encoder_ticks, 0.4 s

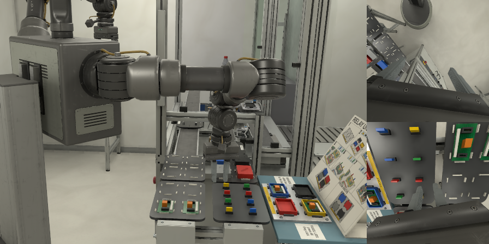R joints 92 43 -112 118 -71 -8 107, 440 -290 80, 0 0 -100, -83 55 0, 27. L joints -19 142 49 127 -67 47 169, 375 292 437, 0 0 -100, 0 100 0, 110. Torso joints 936. Base. Camera -469 -1084 598, 66 71 -26, 74 -68 2
3094,2535,774,3387,1239,1952,3264,27,1832,3666,2610,3488,1284,2587,3966,110,936,0,0,2048

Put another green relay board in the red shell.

3085,2420,766,3499,1232,1905,3446,30,1830,3666,2610,3489,1285,2585,3968,110,937,0,0,2048
